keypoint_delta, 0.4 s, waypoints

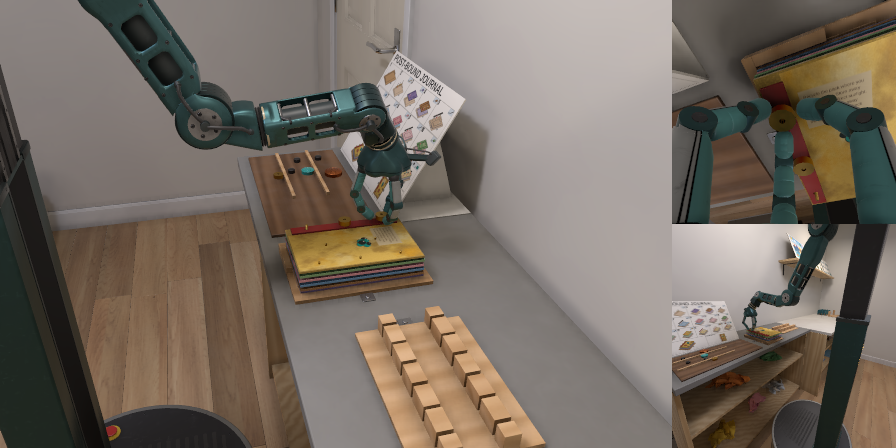R 89 554 1024, 0 100 -1, -58 -1 -81, 28, tips 0 -22 151, 19 11 151, -20 11 152. Base. Camera 630, 0 49 87, 100 0 0

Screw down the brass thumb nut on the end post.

R500500502458500498542500502t500504501i496498501m505497500 B500500500
